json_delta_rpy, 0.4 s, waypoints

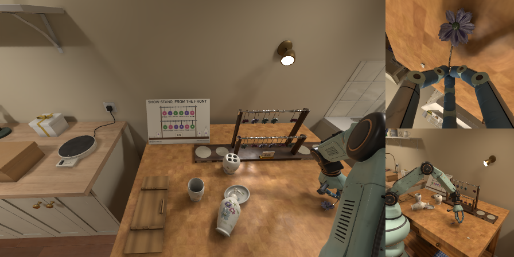R 352 -459 52, -27 -48 -83, 96 -10 -26, 0, tips 0 -9 147, 6 3 147, -6 3 147. Base. Camera 55 206 684, 79 -3 -61, -4 -100 0

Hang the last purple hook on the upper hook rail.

{"arm": {"position": {"x": 42.3, "y": 23.0, "z": 116.8}, "rotation": {"roll": -6.5, "pitch": -21.0, "yaw": 15.5}, "thumb": {"thumb_x": 0.0, "thumb_y": 2.6, "thumb_z": -1.8}, "index": {"index_x": -4.1, "index_y": -2.9, "index_z": -2.6}, "middle": {"middle_x": 4.4, "middle_y": -2.5, "middle_z": -2.3}}, "base": {"forward": 0.1, "left": 0.0, "turn_left": 0.0}}
